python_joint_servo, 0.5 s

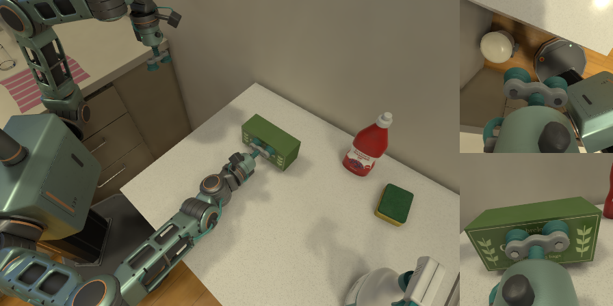R joints 107 25 68 86 -9 15 101, 735 25 73, 71 70 0, 70 -71 11, 0. L joints 170 2 20 76 68 -92 93, 460 202 241, 3 -14 -99, -63 -77 9, 40. Torso joints 445. Camera 668 -411 671, -4 57 -82, 100 -2 -6
right.servo_j([1.876, 0.428, 1.189, 1.497, -0.155, 0.260, 1.761])
right.gripper.move(0.000)
left.servo_j([2.960, 0.039, 0.356, 1.327, 1.189, -1.599, 1.620])
left.gripper.move(0.040)
torso.move(0.445)

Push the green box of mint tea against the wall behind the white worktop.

right.servo_j([1.832, 0.144, 1.240, 1.291, -0.099, 0.343, 1.810])
left.servo_j([2.960, 0.033, 0.358, 1.324, 1.190, -1.601, 1.622])
